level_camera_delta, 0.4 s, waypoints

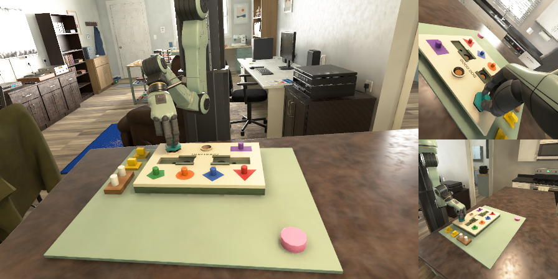R -151 346 787, 1 100 0, 22 0 -98, 9, tips 20 41 148, 30 69 150, 8 68 149, -13 51 68. Base. Camera 426, -3 41 91, 100 7 0

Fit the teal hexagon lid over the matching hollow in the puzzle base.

R500508498500498500491t501508498i499494498m500497499r500499500 B500500500
